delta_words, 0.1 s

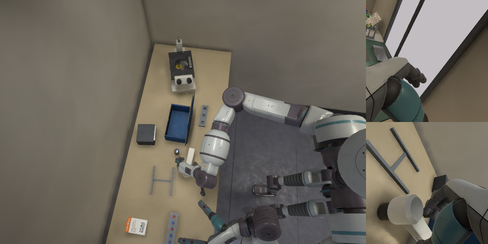R 8 1429 326, 13 82 56, -97 0 23, 55, tips 21 20 153, 33 96 155, 9 96 154. L 19 940 -4, -77 47 44, 49 -1 87, 119, tips 21 14 152, 30 -130 154, 6 -130 154. Base. Camera 1518, -2 92 38, 100 2 0

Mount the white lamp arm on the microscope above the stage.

R down 14 away 4 ccw 1 tipleft 1 close 6t501504500i500496500m500497500 L right 0 B500500500
